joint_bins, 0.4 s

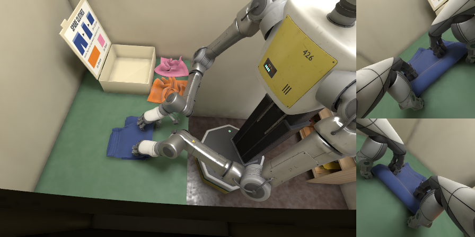R joints 20 27 -54 98 -12 -69 72, 600 -139 802, 15 -2 -99, 98 -10 15, 62, tips 12 12 134, 25 90 135, 6 90 135, -11 91 131. L joints 27 13 -49 84 6 -50 33, 647 -13 803, 14 -8 -99, -87 47 -16, 61, tips 12 -12 134, 25 -89 135, 6 -89 135, -11 -91 131. Torso joints 823. Base. Camera 609 308 1654, -17 -47 -87, -96 29 3

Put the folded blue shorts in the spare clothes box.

125 132 127 127 117 142 130 118 129 132 128 128 123 128 128 123 128 128 123 128 125 131 127 127 126 145 123 113 129 124 128 128 132 128 128 133 128 128 133 128 128 128 128 128
